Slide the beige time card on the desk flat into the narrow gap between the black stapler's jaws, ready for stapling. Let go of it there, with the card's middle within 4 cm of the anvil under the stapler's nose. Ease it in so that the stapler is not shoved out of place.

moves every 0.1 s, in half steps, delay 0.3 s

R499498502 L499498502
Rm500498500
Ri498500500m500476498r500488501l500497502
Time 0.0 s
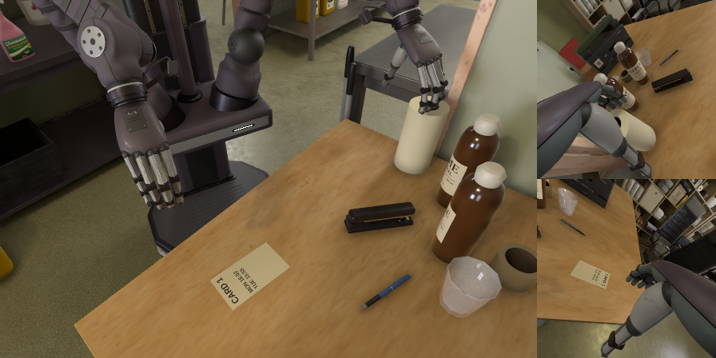C543 R445611371500600500542500409114t515476637i521609641m504609641r487610636l472611618e371528459 L576609433500600500458500591114t515524637i521391641m504391641r487390636l472389618e511529527

Ri496500500m501443479r501451491l498472508
Ri495500500m502434452r502429464l501433494
Ri496500500m502456447r504442438l505425459
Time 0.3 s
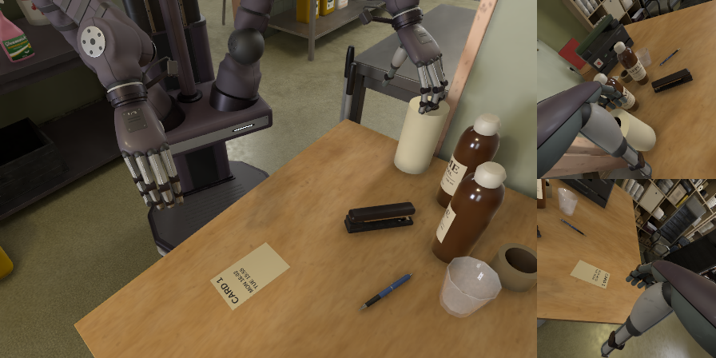C543 R445611371500600500542500409114t515476637i521609641m504609641r487610636l472611618e371528459 L576609433500600500458500591114t515524637i521391641m504391640r487390636l472389618e511529526

Rm502484464r502473452l506455439
Rl504489455
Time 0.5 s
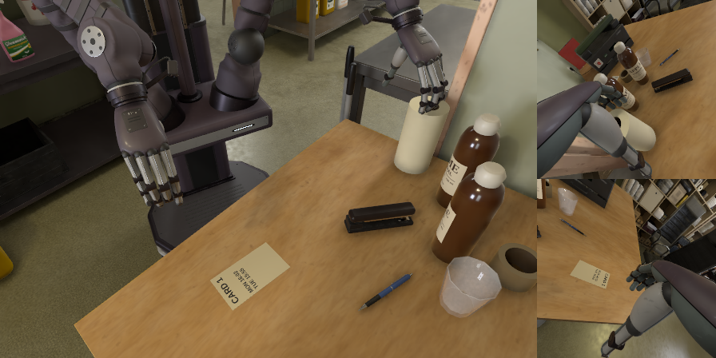C543 R445611371500600500542500409104t515476637i519609641m504579636r488590636l471602622e371528459 L576609433500600500458500591114t515524637i521391641m504391641r487390636l472389618e511529526

Rm500499495r500499492l501503482
Rt500501500i500499500r500500493l501502495
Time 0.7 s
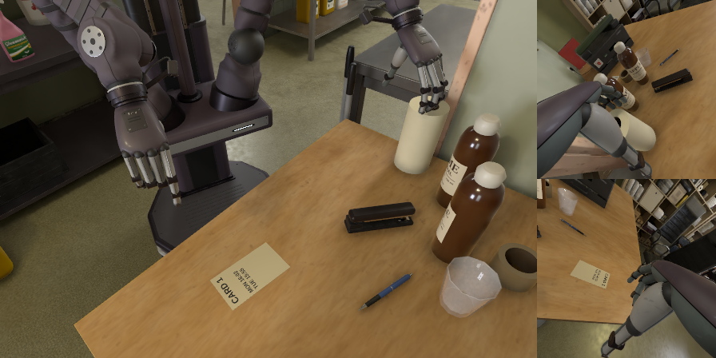C543 R445611371500600500542500409083t515475637i516609641m506538595r490537599l473542610e371528459 L576609433500600500458500591114t515524637i521391641m504391641r487390636l472389618e511529526

R504502498498496499500t500511502i500488500
R512506491496488500500t500514502i500488500
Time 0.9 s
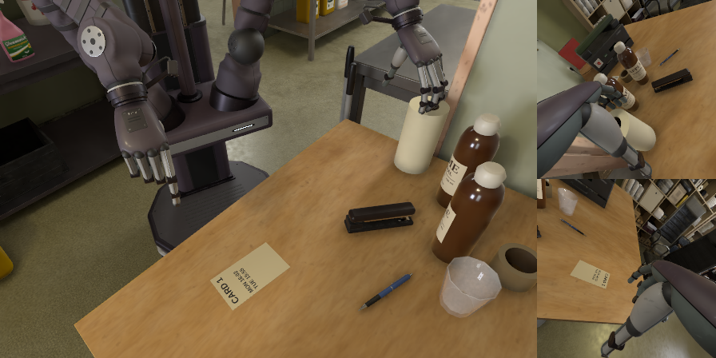C543 R445611371500600500542500409082t515475637i515609641m507536582r491532577l477530568e371528459 L576609433500600500458500591114t515524637i521391641m504391641r487390636l472389618e511529526

R526512483492478502500t500515502i500488500
R540518472489466503500i500488500
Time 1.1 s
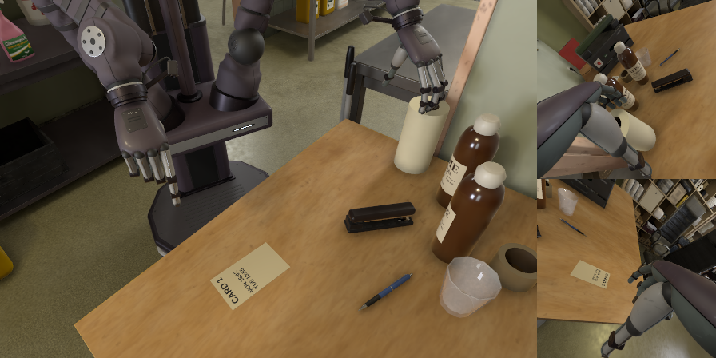C543 R445611371500600500542500409082t515475637i515609641m506535580r491532572l477531564e371528459 L576609433500600500458500591114t515524637i521391641m504391641r487390636l472389618e511529526

R550522467486460503500i500495500
R552526464485456502500i500495500
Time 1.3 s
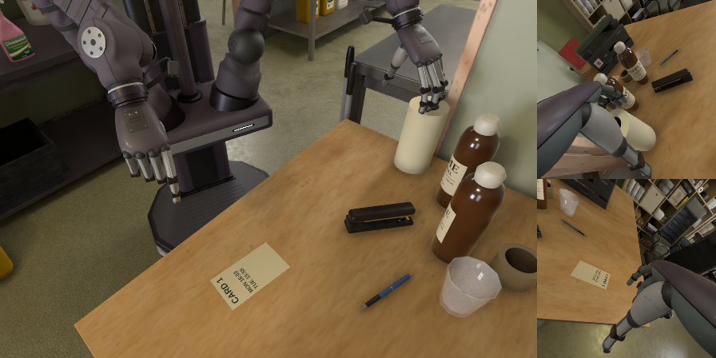C543 R446611371500600499544500410069t515483639i515599641m506535580r491532570l478532563e371528458 L576609433500600500458500591114t515524637i521391641m504391641r487390636l472389618e511529526

R555526463485454502500t500503498i500497500 L497498501
R554528465485454502500t500505501i500488500m500500498r500501499l500500499
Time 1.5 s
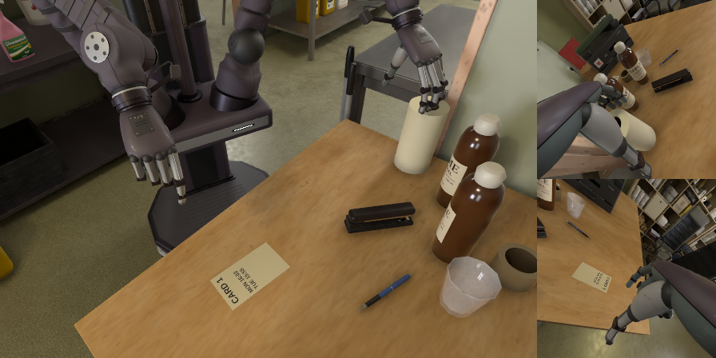C543 R449613369499600497551498414057t515492642i515593641m506535580r491532570l478532563e373528456 L576609433500600500458500591114t515524637i521391641m504391641r487390636l472389618e511529527

R555528463485454502500t500503500i500498500m501500500r500501500
R552530464483454501500t500509500i500491499m500500499r500500499l500500499
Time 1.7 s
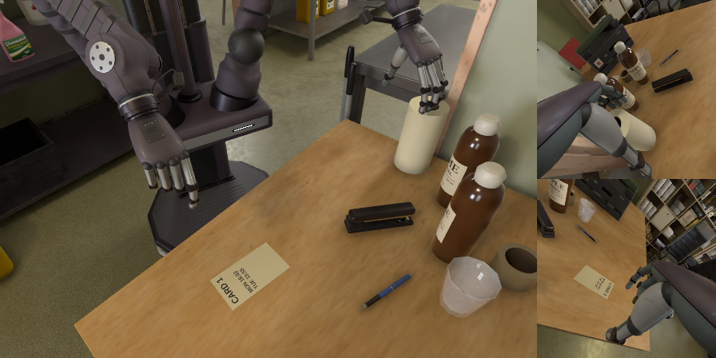C543 R453615365499600493561495421054t515493640i515590641m506535580r491532570l478532563e375529452 L576609433500600500458500591114t515524637i521391641m504391640r487390636l472389618e511529527

R552530464483454501500t500517499i501485497m500500496r500500496l500500497
R550532462483454501500t500498499i500504500m500500501r500500501l500500501
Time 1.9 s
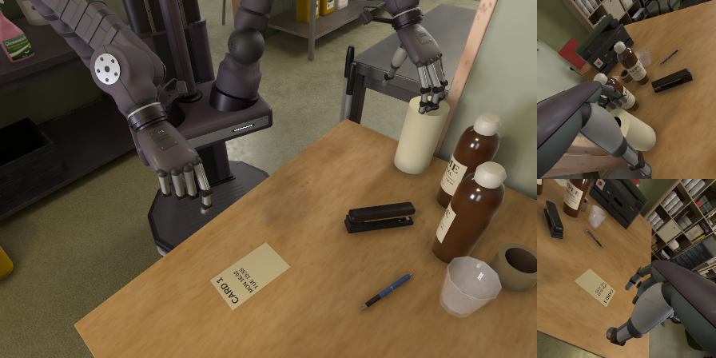C543 R458617362499599489571493430049t515496640i515585641m506535580r491532570l478532563e378530447 L576609433500600500458500591114t515524637i521391641m504391640r487390636l472389618e511529527

R551534465485454502500m500500502
R549536464485454502500l500500502
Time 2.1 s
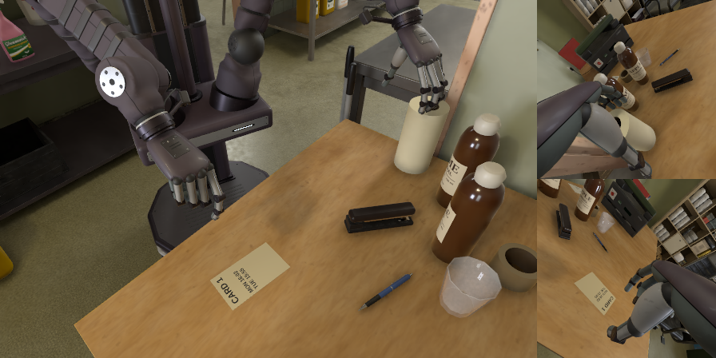C543 R462620359500599484579491440045t515499640i515583641m507535579r491533569l478532562e380532443 L576609433500600500458500591114t515524637i521391641m504391641r487390636l472389618e511529527

R548538466485452502500
R548540466485452502500i500501500
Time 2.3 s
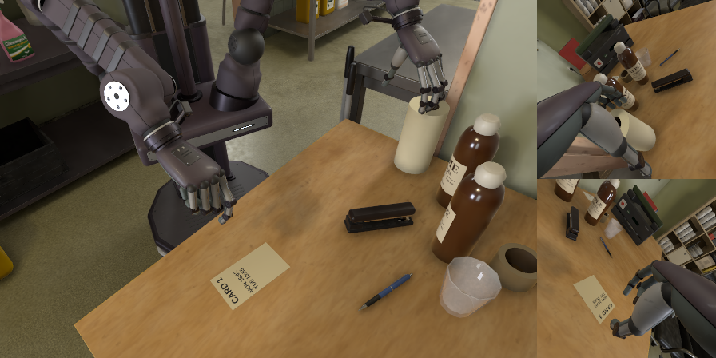C543 R467622356501598480587489451031t515508640i516574639m507535577r491532567l478532561e381535438 L576609433500600500458500591114t515524637i521391641m504391641r487390636l472389618e511529527

R546542467485454502500
R546542467485454502500
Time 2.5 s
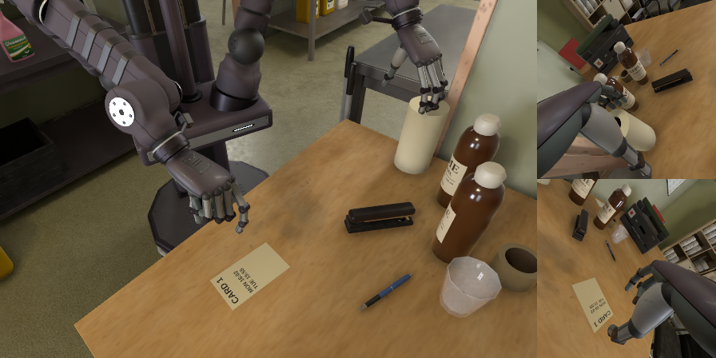C543 R471625352503597476592488463047t515498639i515586641m507535580r491532570l478532563e382538431 L576609433500600500458500591114t515524637i521391641m504391641r487390636l472389618e511529527

R543546467485454502500
R540548468483454501500
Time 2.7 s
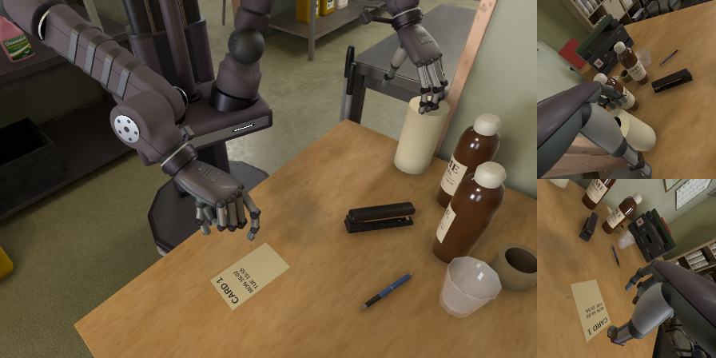C543 R475629349506596473596488477048t515497639i515586641m507535580r491533570l478532563e381544424 L576609433500600500458500591114t515524637i521391641m504391641r487390636l472389618e511529527

R536552470483454501500
R534556474483454501500
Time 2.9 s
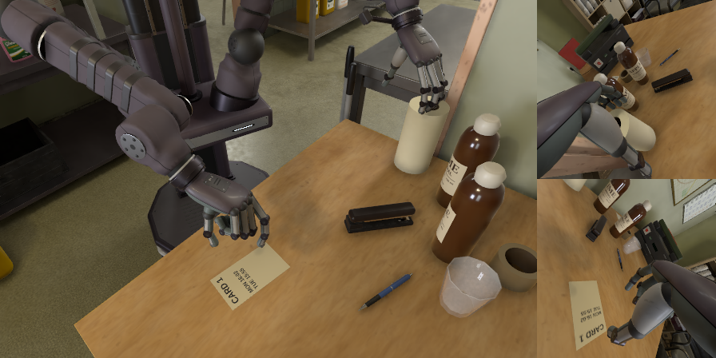C543 R479632347508595470599488490049t515497639i515587641m507535580r491533570l478532563e380550417 L576609433500600500458500591114t515524637i521391641m504391641r487390636l472389618e511529527

R530560476485454502500
R526564480485454502500
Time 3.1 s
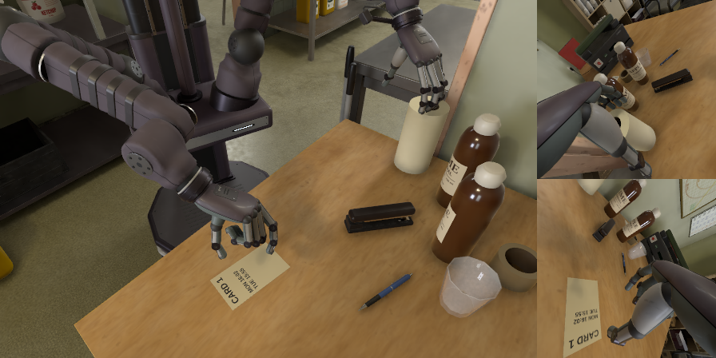C543 R483636344512594467599489503049t515497639i515587641m507535580r491533570l478532563e379558411 L576609433500600500458500591114t515524637i521391641m504391641r487390636l472389618e511529527

R519562483485454502500
R512558488485454502500
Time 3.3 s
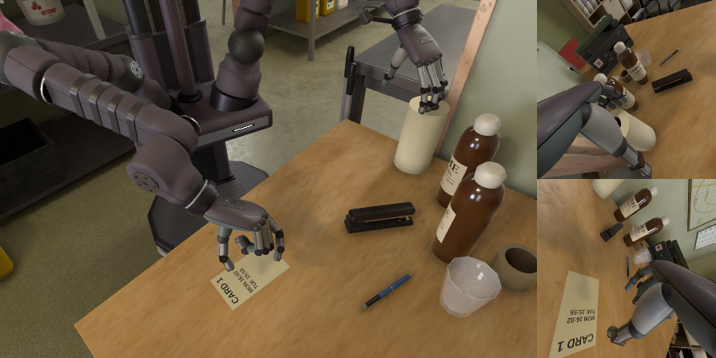C543 R486640341516592464598490516049t515497639i515587641m507535580r491533570l478532563e379567405 L576609433500600500458500591114t515524637i521391641m504391641r487390636l472389618e511529527

R506548494485452502500
R501538498485454502500
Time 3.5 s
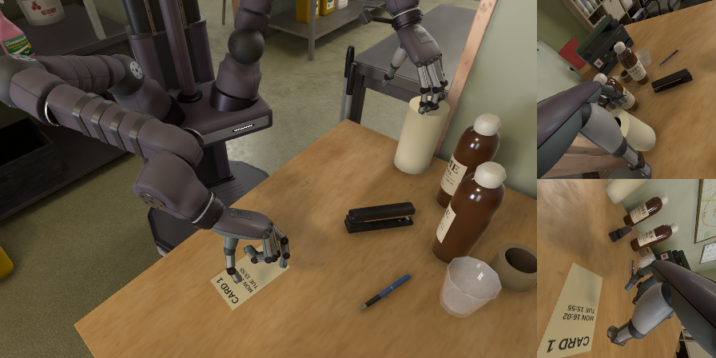C543 R489645339519591463595492529049t515497639i515587641m507535580r491533570l478532563e380576401 L576609433500600500458500591114t515524637i521391641m504391640r487390636l472389618e511529527

R500530500487462502500
R499526502492476502500
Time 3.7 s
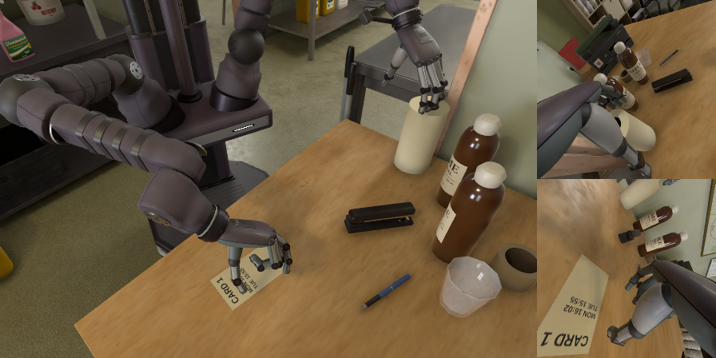C543 R490650338524589462591494541049t515497639i515587641m507535580r491533570l478532563e380584397 L576609433500600500458500591114t515524637i521391641m504391641r487390636l472389618e511529527

R497522501
R499518502
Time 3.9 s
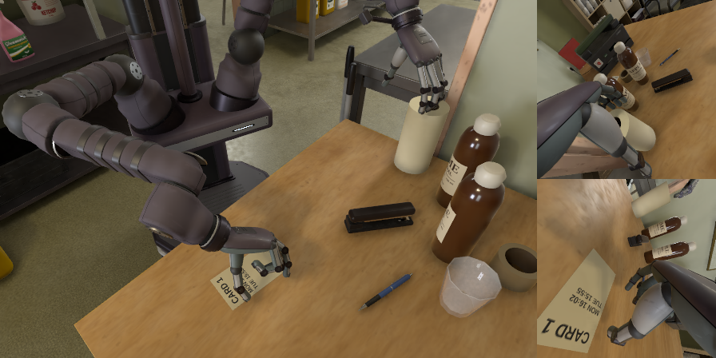C543 R491654338528588461585497553049t515497639i515587641m507535580r491533570l478532563e381590395 L576609433500600500458500591114t515524637i521391641m504391640r487390636l472389618e511529527

R499512502
hold
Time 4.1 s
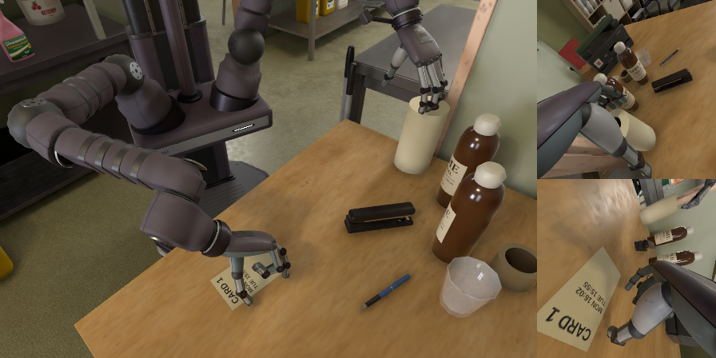C543 R491656338531587461580499561049t515497639i515587641m507535580r491533570l478532563e381594395 L576609433500600500458500591114t515524637i521391641m504391641r487390636l472389618e511529527

hold
R487504511e483506501
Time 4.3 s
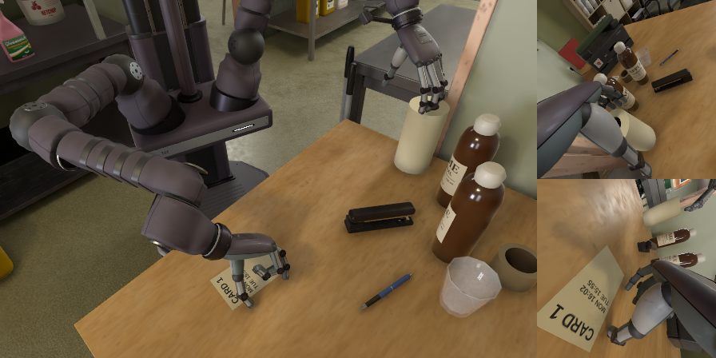C543 R491658337531587461579499562049t515497639i515587641m507535580r491533570l478532563e382595394 L576609433500600500458500591114t515524637i521391641m504391641r487390636l472389618e511529527

R475504522
R461504535500502500500
